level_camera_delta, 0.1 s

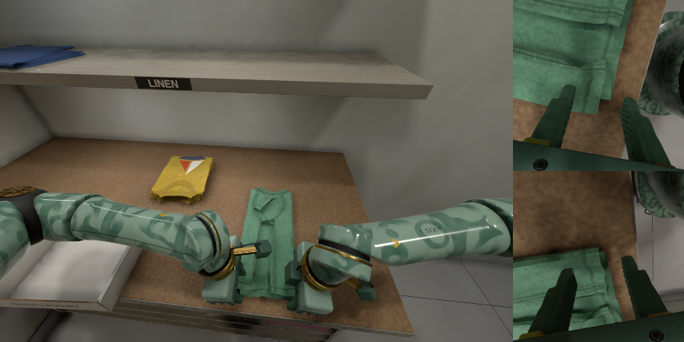R 78 479 161, -23 97 7, -9 5 -99, 44. L -39 480 175, 23 97 4, -9 6 -99, 45. Base. Head 6 40. Camera 515, 0 65 76, 100 0 0

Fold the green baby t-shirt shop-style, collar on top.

R501508499500500501500 L504508499500500499500 B500500500
